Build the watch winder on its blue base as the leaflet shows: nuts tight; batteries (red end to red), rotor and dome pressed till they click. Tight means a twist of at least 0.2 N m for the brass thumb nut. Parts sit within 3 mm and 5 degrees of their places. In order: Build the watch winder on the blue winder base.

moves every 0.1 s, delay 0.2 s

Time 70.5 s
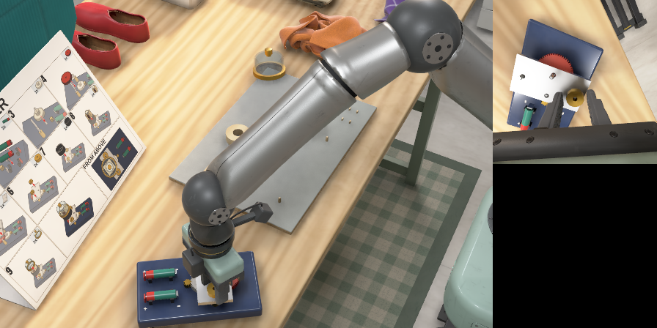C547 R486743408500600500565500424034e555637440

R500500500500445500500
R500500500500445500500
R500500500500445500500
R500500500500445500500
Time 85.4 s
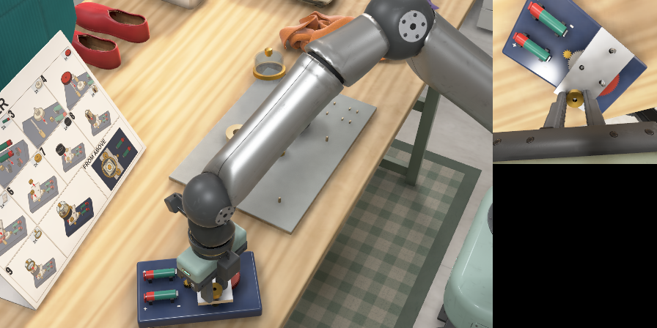C547 R486744408500600500572500569024e551643455

R500501500500555500500
R500501500500555500500
R500501500500555500500
R500501500500556500500
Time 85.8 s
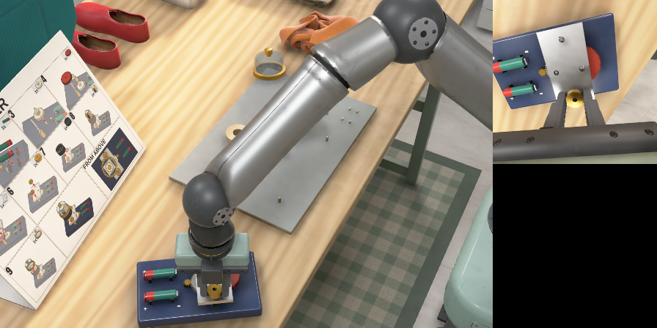C547 R486744408500600500600500492024e553640448

R500501500500555500500
R500501500500555500500
R500501500500555500500
R500501500500555500500
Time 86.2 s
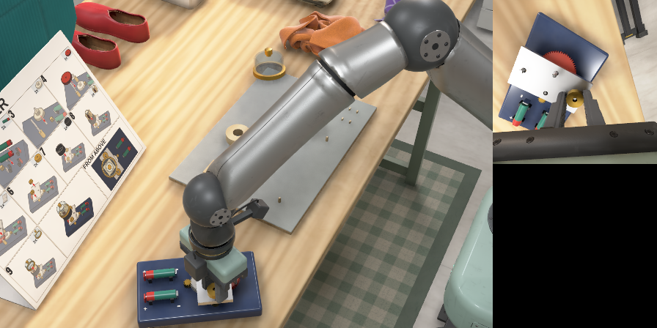C547 R486744408500600500560500420024e555637441

R499501500500556500500
R499501500500556499500
R499501500500555500500
R499501500500555500500
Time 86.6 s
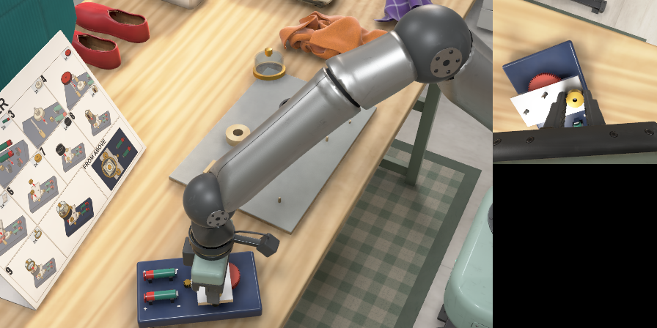C547 R486744408500600500478500402024e557635433

R499501501500555500500
R500501501501555500500
R500501501501555500500
R500501501501555500500
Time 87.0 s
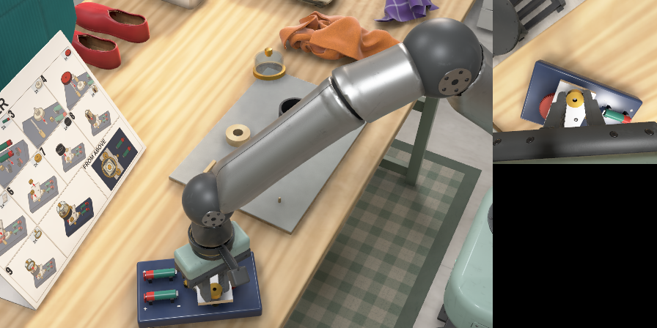C547 R486744408500600499413500451024e559635425

R500501501501555500500
R500501501500555500500
R500501501500551500500
R500501501500543500500
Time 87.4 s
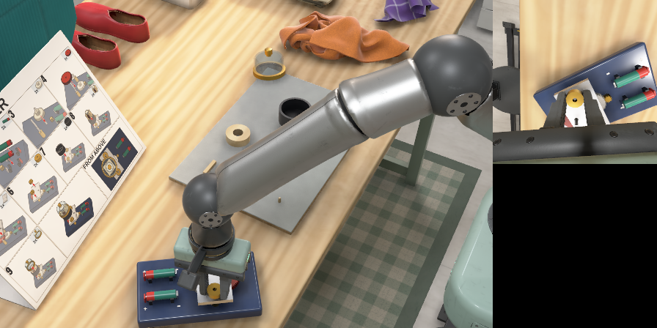C547 R486744408500600500406500534024e561636418

R500500501501529500500
R500500501501513499500
hold
R500500501500500500500
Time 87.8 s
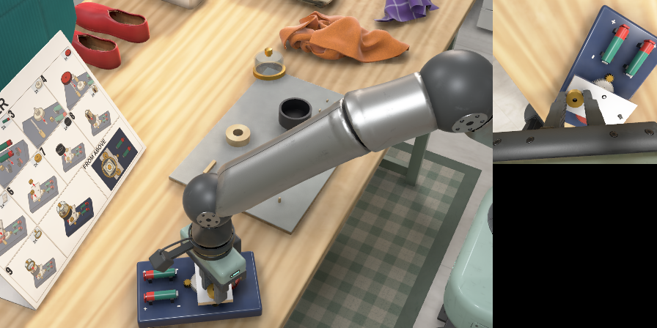C547 R486744408500600500437500578024e562637412

hold
hold
R500500501500499500510
hold
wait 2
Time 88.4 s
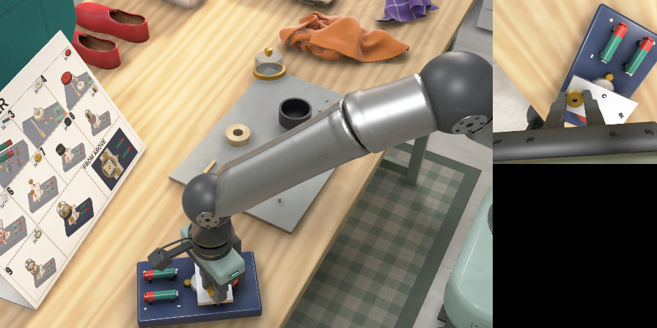C547 R486744408500600500438500579030e562637412

R500500499500492500500
R500500499500477500500
R500500500500463500500
R500500500500452500500
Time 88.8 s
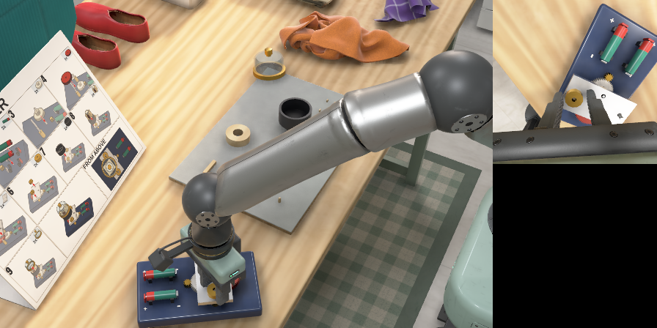C547 R486744408500600500434500576034e562637412

R500500500500446500500
R500500500500445500500
R500500500500445500500
R500500500500445500500
